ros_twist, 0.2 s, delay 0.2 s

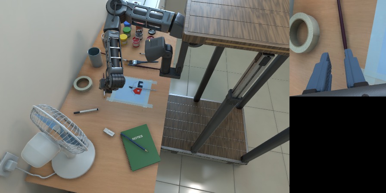R 755 226 71, 50 -32 -80, -86 -32 -41, 25. Camera 415 809 951, 9 -54 -84, -98 -19 1

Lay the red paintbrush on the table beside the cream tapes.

twist: {linear: {x: -0.023, y: 0.014, z: 0.115}, angular: {x: 0.01, y: 0.00, z: 0.01}}
gripper: {position: 0.060}
